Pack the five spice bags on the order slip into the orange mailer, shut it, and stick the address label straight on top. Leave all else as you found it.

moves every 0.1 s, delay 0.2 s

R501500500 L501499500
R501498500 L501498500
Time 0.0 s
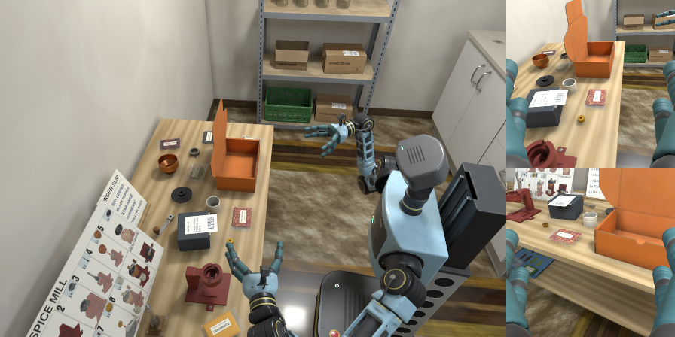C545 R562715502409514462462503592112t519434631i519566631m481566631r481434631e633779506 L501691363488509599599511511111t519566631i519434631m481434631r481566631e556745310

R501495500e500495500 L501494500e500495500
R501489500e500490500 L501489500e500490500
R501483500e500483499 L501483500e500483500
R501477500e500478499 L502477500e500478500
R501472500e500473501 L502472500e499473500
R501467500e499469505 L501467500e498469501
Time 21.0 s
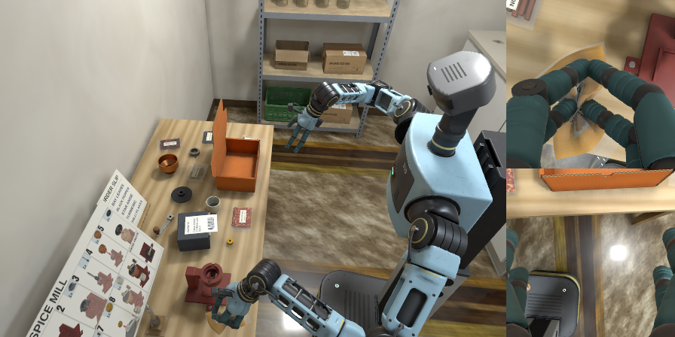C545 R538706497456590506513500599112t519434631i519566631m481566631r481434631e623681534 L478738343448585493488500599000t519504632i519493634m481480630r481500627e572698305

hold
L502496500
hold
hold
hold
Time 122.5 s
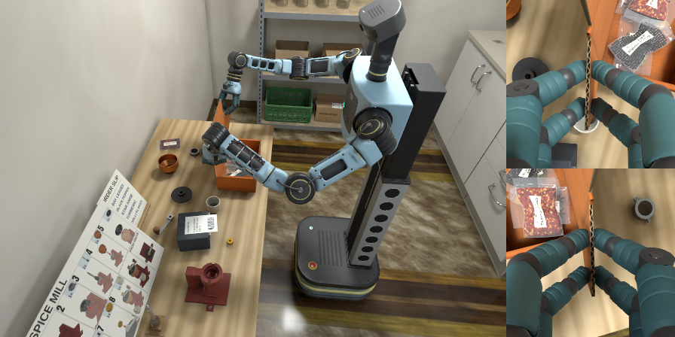C545 R471714551477587457407493536000t519493631i519507632m481507631r481493630e554688598 L464714476486587547598507517000t519506631i519493631m481492631r481506630e537693420

R509500495497520495500 L510499503502479495500
R509500495496520496500 L509499503503479495500
R509500494496521496500 L510500504503480496500e506507496
R509500494496521497500 L510500504504480496500
R509501493496521497500 L510500505504480497500
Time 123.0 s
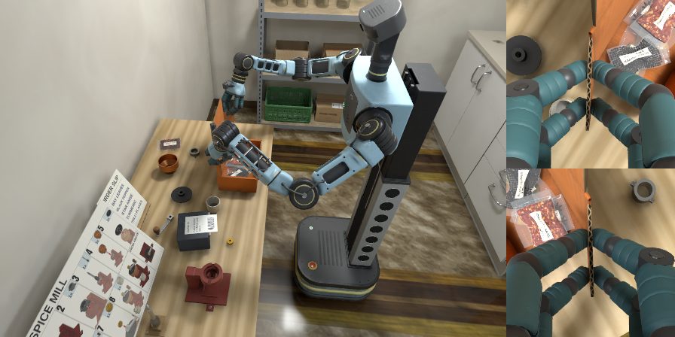C545 R474714550471587461421501561000t519493631i519506632m481507631r481494630e557691600 L467714477479587544589499545000t518506631i519493631m481492631r481505630e540697418

R509501492495520498500t500516491m500480488r500519490 L510500505504479497500
R509501492495520499500 L510501506505479498500r500482490
R509502492495520500500 L511501506505479498500
R509502491494520500500 L511502506506480499500
R509503491494520501500 L511502507507480500500
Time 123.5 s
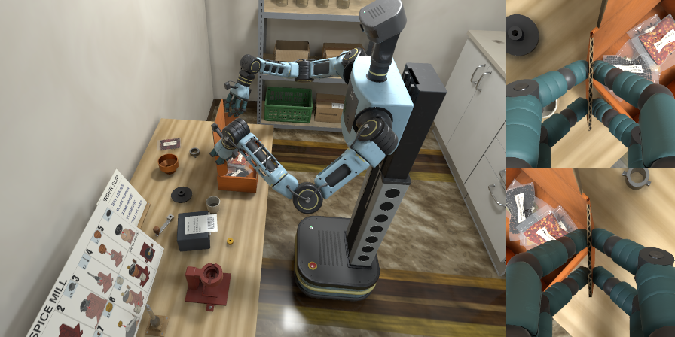C545 R477714547463586466442507581000t518493631i519506631m481507630r481493630e560694601 L471714479470586540573493568000t518506631i519493630m481493630r481506630e543700417

R510503491493520502500 L512503507507480501500
R510504490493520503500 L512503507507481502500
R510504490493520504500t500517491m500481490r500519490 L512504507508481503500
R510505490493519505500 L512505507508481504500
R511507490492518506500e515512501 L513506508509482505500
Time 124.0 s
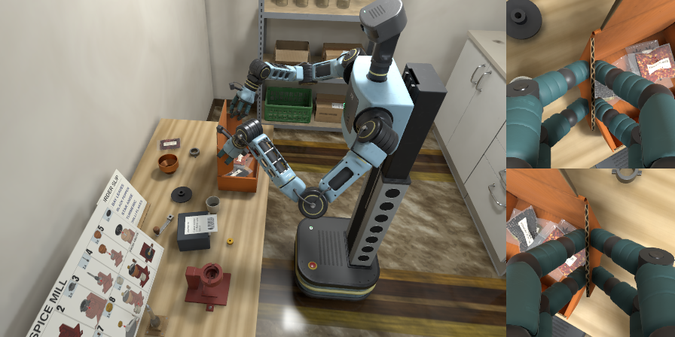C545 R481715544452583471466513593000t518493631i519506631m481506630r481493630e564698602 L475715481458583538551487585000t518506631i519493630m481493630r481506631e548706416

R512508490492517508500 L514508507509482506500
R514510491492516510500 L516510507510484508500
R516513491493514512500 L517513506510486510500i500519489m500519490
R518517492494511515500 L520517504509490513500
R520520493496507517500i500479488 L521520503507494516500
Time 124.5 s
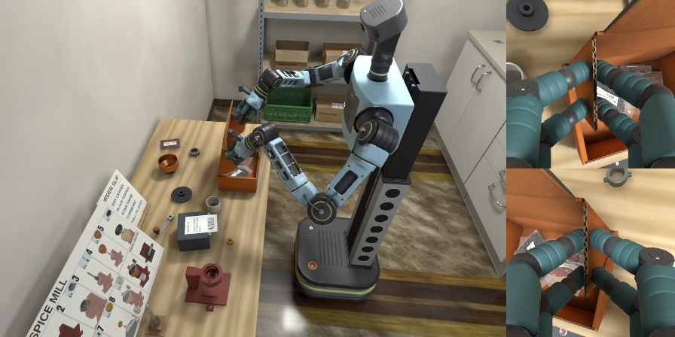C545 R486717541437574477489521597000t518492631i519505631m481506630r481493631e571703603 L480717483442574535529479593000t519507631i519493630m481493630r481507631e556713416

R520523495498503518500 L522524501505497518500e548513482
R519526496500500518500 L521526500503500518500i500518491r500480488e549509481
R518528496502498518500 L519528500502502518500e548505483
R516529497503497518500 L517530499500503518500e548504488
R514531497505496517500e545515491 L515532499499503518500e545503492
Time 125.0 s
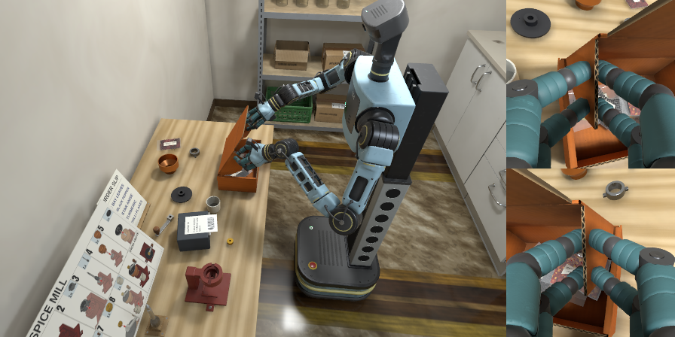C545 R493723539418554480491523597000t518492631i519505630m481507630r481493631e586710605 L488723484423554535527478594000t519507631i519494629m481493630r481507631e574720411

R513531498506496516500e546519484 L513532499497504517500e541503498
R510528498506496513500e541518480 L510529499496504514500i500517492e534503501
R507524499506497509500e531513482 L508524500496504510500e526502504
R504517499504498505500e518508488 L504518501e514501503
Le505500501
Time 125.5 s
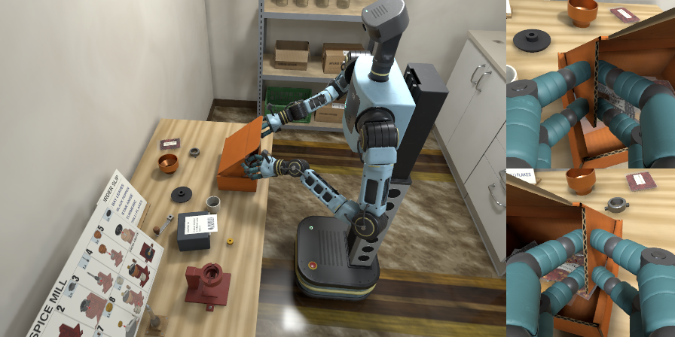C545 R499732539408533479483513598000t518493630i519506630m481507631r481493631e604716602 L493732483413532538536488593000t519507631i519494629m481492630r481507631e593721408

hold
hold
hold
hold
Rt500518490i500479489r500520488
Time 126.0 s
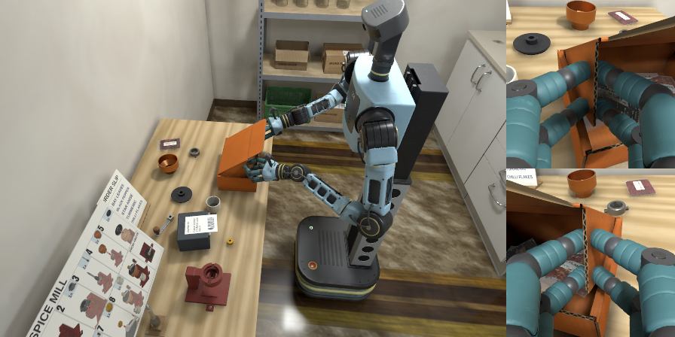C545 R500735539406528479481510598000t519493630i519506630m481507631r481493631e610718599 L494735483412529539537490592000t519506630i519494629m481492630r481507631e598721409

hold
hold
Li500516493m500521489r500479488
hold
hold
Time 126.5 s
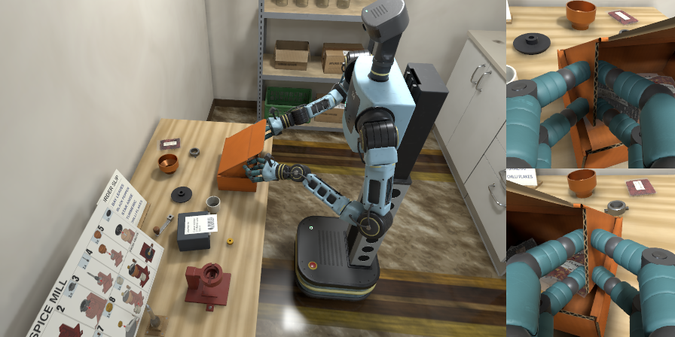C545 R500735539406529479481510598000t519493630i519506630m481507631r481493631e610718598 L495735483412529539537490592000t519506630i519494629m481492630r481507631e598721409

hold
hold
hold
hold
Ri500479490
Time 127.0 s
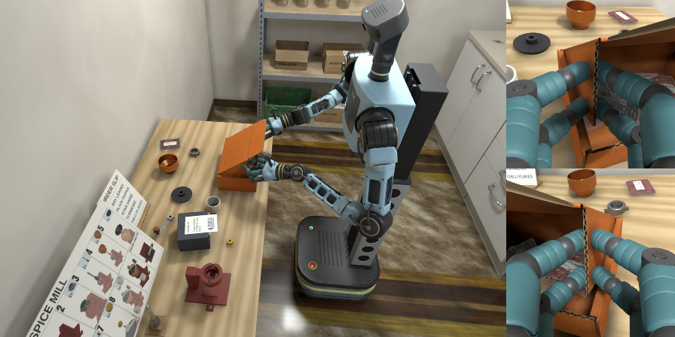C545 R500735539406529479481510598000t519493630i519506630m481507631r481493631e610718598 L495735483412529539537490592000t519506630i519493629m481493631r481507631e598721409

Lm500521488r500479487
hold
hold
hold
hold
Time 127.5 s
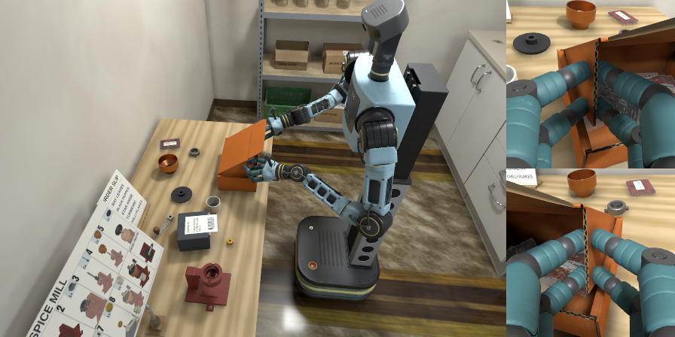C545 R500735539406529479481510598000t519493630i519506630m481507631r481493631e610718598 L494735483412529539537490592000t519506630i519493629m481493631r481507631e598721409

Li500515494
hold
hold
hold
Ri500480491 Lm500521487r500478486
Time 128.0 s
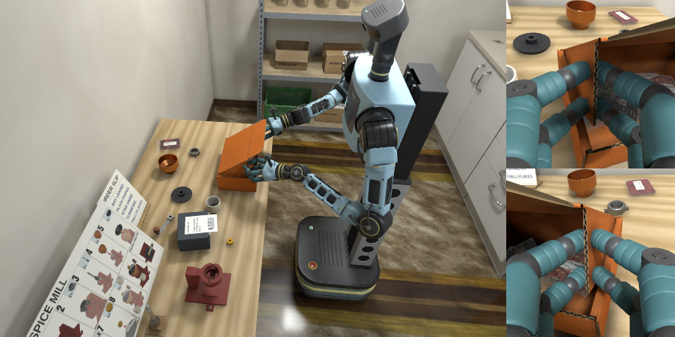C545 R500735539406529479481510598000t519493630i519506630m481507631r481493631e610718598 L494735483412529539537490592000t519506630i519493629m481493631r481507631e598721409

hold
hold
hold
hold
hold
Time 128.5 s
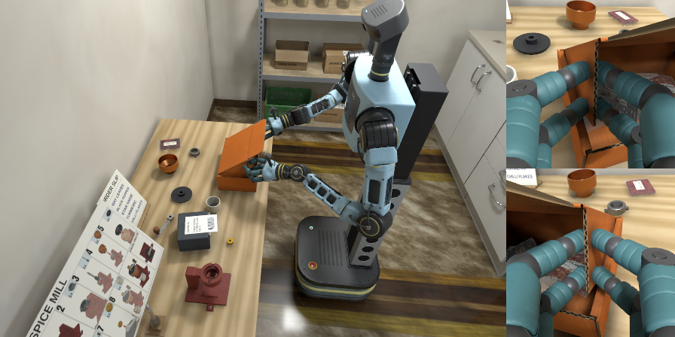C545 R500735539406529479481510598000t519493630i519507630m481508631r481493631e610718598 L494735483412529539537490592000t519506630i519493629m481493631r481507631e598721409

hold
Li500514495
hold
hold
hold
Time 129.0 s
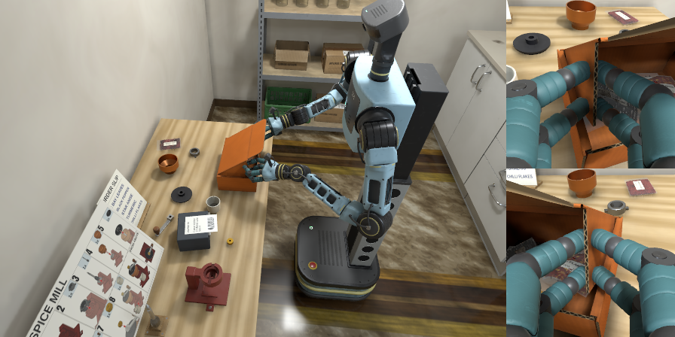C545 R500735539406529479481510598000t519493630i519507630m481508631r481493631e610718598 L494735483412529539537490592000t519506630i519493629m481493631r481507631e598721409

hold
Rr500521487
hold
Rt500516492i500483493m500482491r500518489
Rt500507497i500493498m500492497r500508496
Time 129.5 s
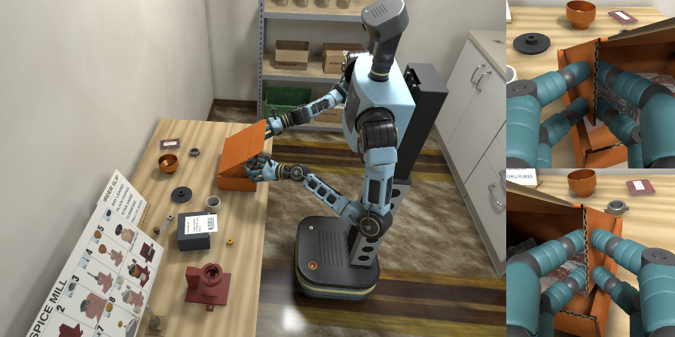C545 R500735539406529479481510598000t519493630i519507630m481508631r481493631e610718598 L494735483412529539537490592000t519506630i519493629m481493631r481507631e598721409

Rt500499500i500501500m500501500r500499500e498501499 Lm500522487r500477485
Rt500497500i500503500m500503500r500497500
Rt500495500i500504500m500504499r500495500
Rt500485500i500513500m500513499r500484499 L499504501
Rt500488501i500515500m500514499r500487500 L499504501499500498500
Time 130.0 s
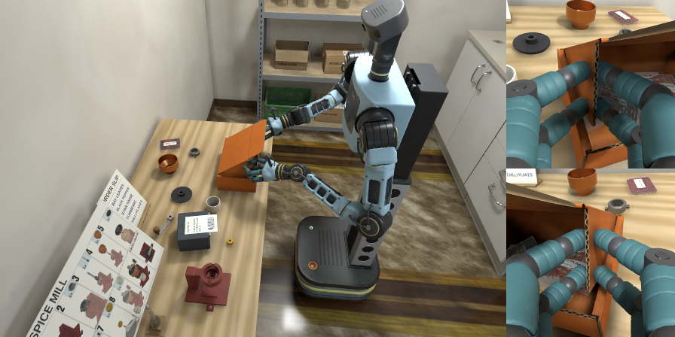C545 R500735538407530479481510598003t519491630i519510631m481511632r481491631e610718598 L494735483412529539537490592000t519506630i519493629m481493631r481506631e598722409

Ri500514500m500514499
Ri500505500m500505500 Li500513496
Rt500499500i500499500m500500501
Rm500497501
Ri500498500e502501498
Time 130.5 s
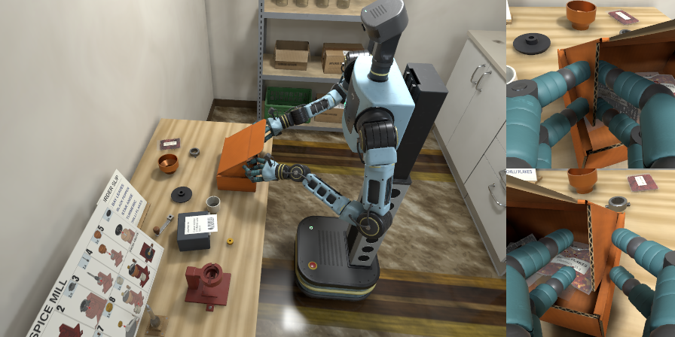C545 R500736538407531479481510598030t519479631i519524631m481525631r481478631e610718598 L494735483412528538537490592000t519507631i519493629m481493631r481506631e598722410

R500500501
R500500502e504502496
hold
R504499501500500498500
R510496502500500495500
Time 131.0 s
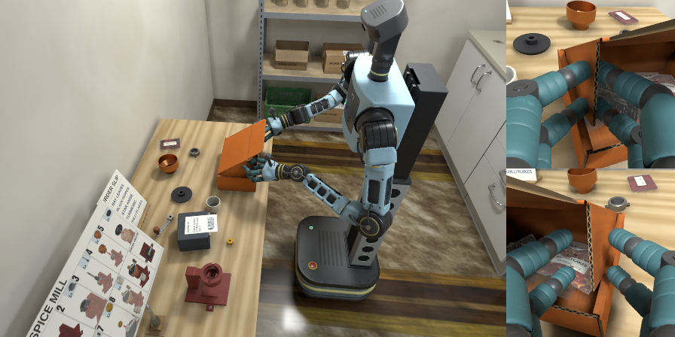C545 R500736539407531479481510598028t519478631i519522631m481522631r481478631e610718598 L494735483412528538537490592000t519507631i519494630m481493631r481506631e598722410

R517492503500499492500
R523489505500498489500
R520488511503495487500
R513488518507492485500
R506489524510489484500
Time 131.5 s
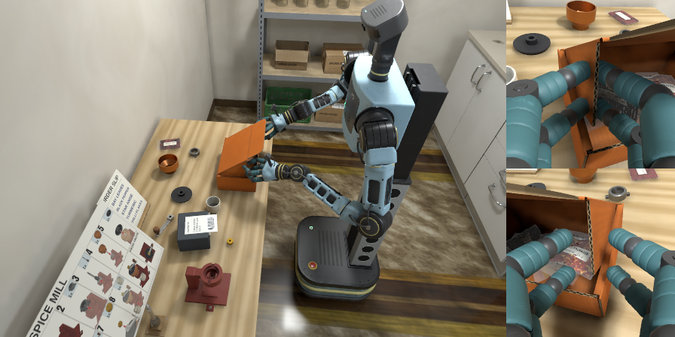C545 R505733540411539478481512597028t519478631i519522631m481522631r481478631e611715602 L494735483412528538537490592000t519507631i519494630m481493631r481506631e598722410

R501489528512487484500
R496488528513486484500
R491487527513486484500
R479486520511486485500
R467485512509485486500
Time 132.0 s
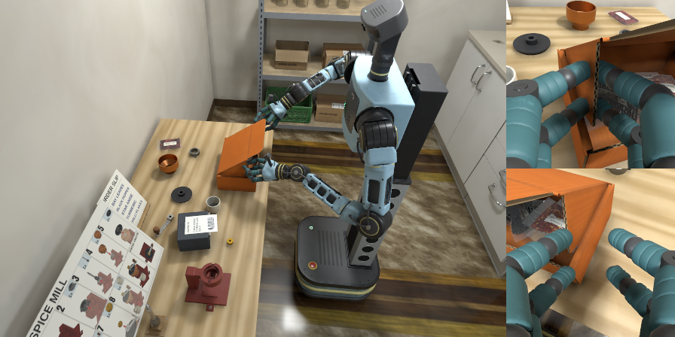C545 R507729549426561472467503594028t519478631i519522631m481522631r481478631e603698618 L494735483412528538537491592000t519507631i519494630m481493631r481506631e598722410

R454485502508484486500
R446484493507482486500 Lr500477484
R444486479507482488500
R447489465506483490500
R454494452505486493500
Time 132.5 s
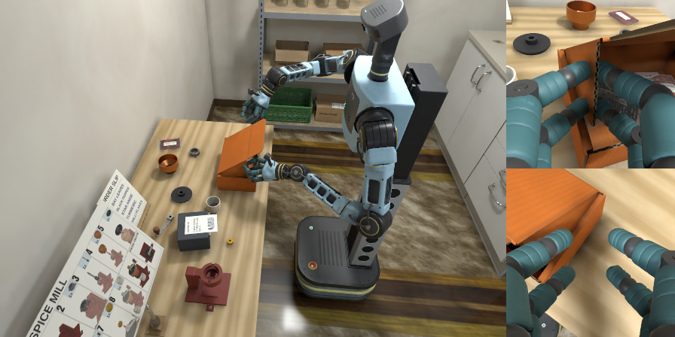C545 R492724553446578467448499585028t519478631i519522631m481522631r481478631e585694617 L494735483412528538537491592000t519507631i519494630m481492631r481506631e598722410

R461498443504489496500
R467501441503491498500e453497452
R472503444502493499500e461495455
R481506453501495499500 L500504500
R489509464501496500500
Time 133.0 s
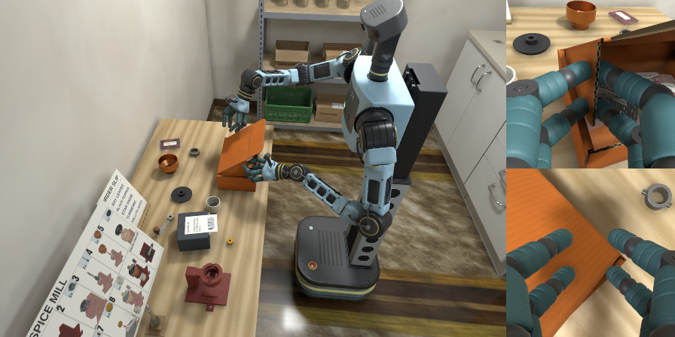C545 R475723533460584464433500574028t519478631i519522631m481522631r481478631e559696597 L494735483412529538537491592000t519507631i519494630m481492631r481506631e598722410

R498512477
R505514487
R507512494
Lm501523486
R503503500
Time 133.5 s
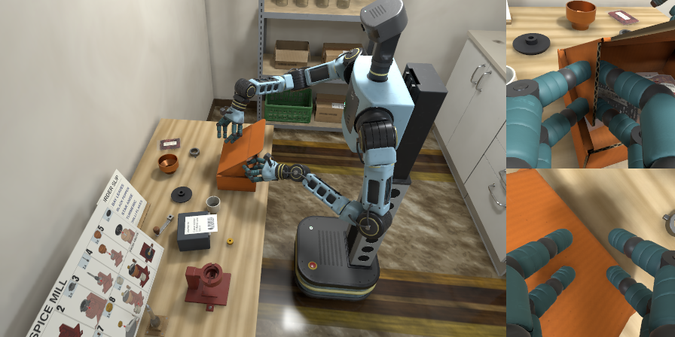C545 R472727521463585463429500571028t519478631i519522631m481522631r481478631e552696587 L494735483412528538537490592000t519507631i519494630m481492631r481506631e598722410

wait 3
Lt500491496i500507497m500514492r500485491
Lt500498500i500501500m500503499r500497499
L500504499t500502500i500498500m500498500r500502500
Lt500504500i500496500m500496500r500504500
Lt500508500i500491501m500492500r500509500
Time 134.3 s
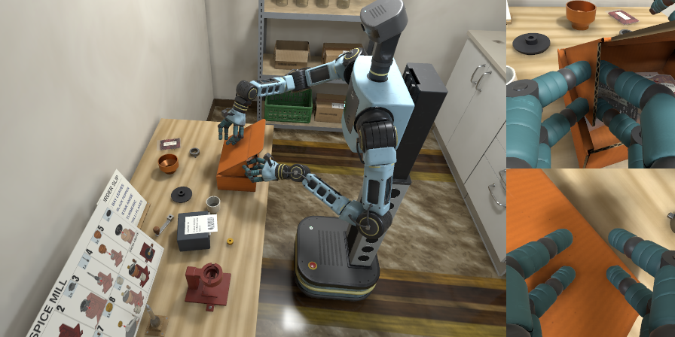C545 R473728521462585463429500571028t519478631i519522631m481522631r481478631e553697587 L494735483412529538537490592000t519508631i519494629m481492631r481507631e598722410

Lt500514499i500483501m500485500r500515499
Lt500511500i500488501m500489500r500512500
Lt500506500m500493500r500507500
hold
hold
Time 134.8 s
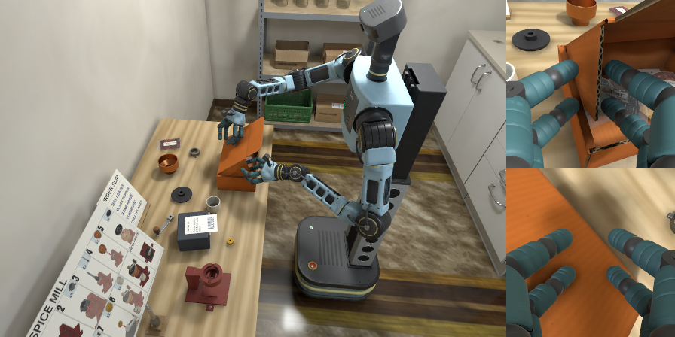C545 R472728521462585463429500571028t519478631i519522631m481522631r481478631e553697587 L494736483413531538537490592024t519521631i519480631m481480631r481520631e598722409

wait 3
L501500499
L503499499500500499500
L508496498500500497500
L515493497499500494500
L522490494498500491500
L523488490496502488500e490482473
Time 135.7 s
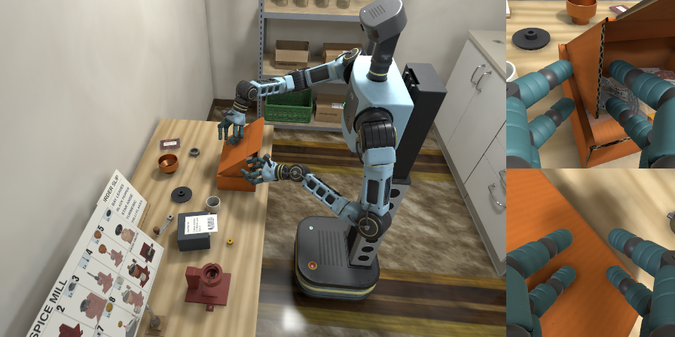C545 R473728521462585463429500571028t519478631i519522631m481522631r481478631e553697587 L495736482413532538537490592027t519522631i519478631m481478631r481522631e598721408

L516487484492506487500e477473463
L507488478489509487500e465463457
L499488474486512487500e460456456
R502501500 L496487473485513486500
R506505500r500499500 L494483474484513485500
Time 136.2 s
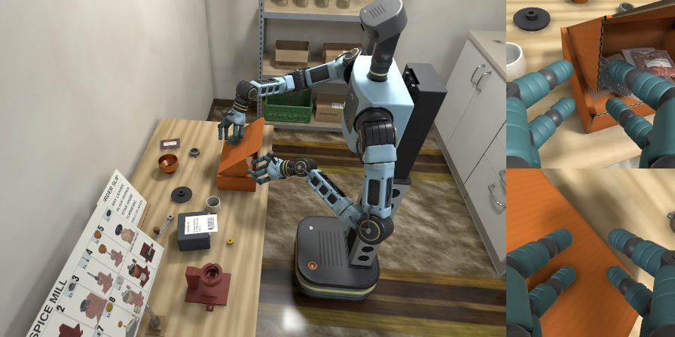C545 R473728521462585463429500571028t519478631i519522631m481522631r481478631e553697587 L501732478421547539540491591027t519522631i519478631m481478631r481522631e593713397

R509510500 L494477478485510484500
R512515500r500498500 L494469486485507483500
R512518500 L495462494486505481500
R512520500r500497500 L496457502486503480500
R510521500 L498455510487502480500
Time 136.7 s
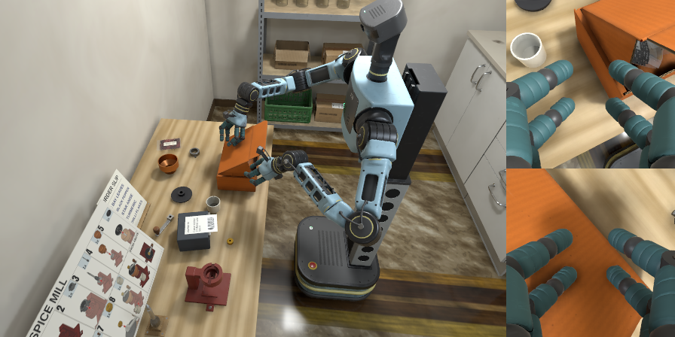C545 R474730520462585463430500571028t519478631i519522631m481522631r481479631e554699588 L499725468439570538552499585027t519522631i519478631m481478631r481522631e577697386

R509520500r500496501 L500457519488501481500
R506514501r500495502 L504463531489500484500e435491549
R501502501 L510474546492500488500e441482547
R495490501r500494502 L515484558494499492500e448475544
R490478501 L518493565496499495500e455475546
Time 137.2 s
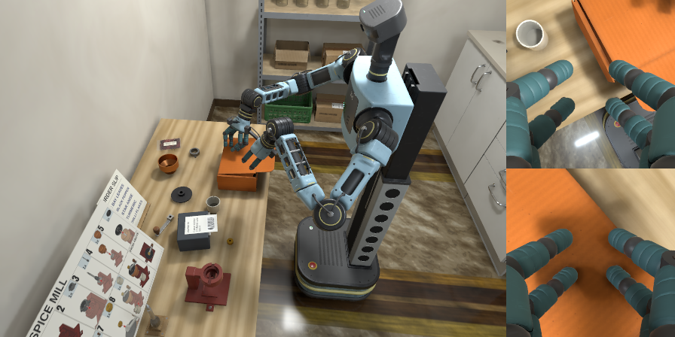C545 R478738520462585463430500571028t519478631i519522631m481522631r481480630e557702589 L499710471462589525554499584027t519522631i519478631m481478631r481522631e553696399

R484474500 L519497565497498497500e463480547
R477479499500500500500 L518499561498498497500e469480547
R469490497r500502500 L515500552e478486542
R459502496 L512500540e486492534
R452509494r500503500 L509500527e492496524
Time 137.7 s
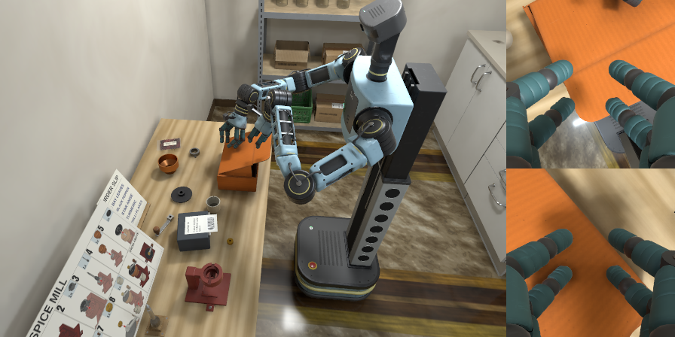C545 R473731520462585463429500571028t519478631i519522631m481522631r481475632e553699587 L505706496469593518552501585027t519522631i519478631m481478631r481522631e535687418

R450513493 L506500515501500499500
R457515493
R471519495
R486522496
R498523498
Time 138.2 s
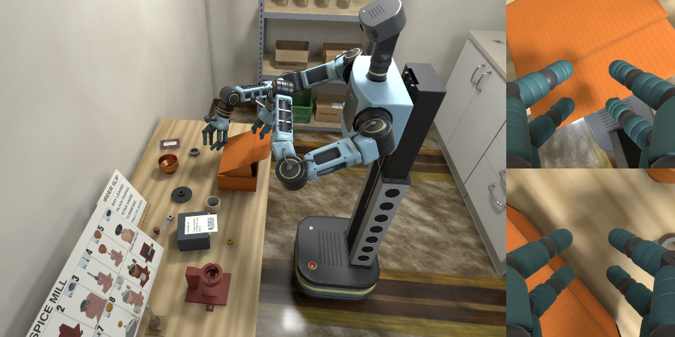C545 R454734518464585462429501571028t519478631i519522631m481522631r481477632e544692572 L508706507471594517552500585027t519522631i519478631m481478631r481522631e531685428

R505522499
R509519500
R508515500
hold
hold
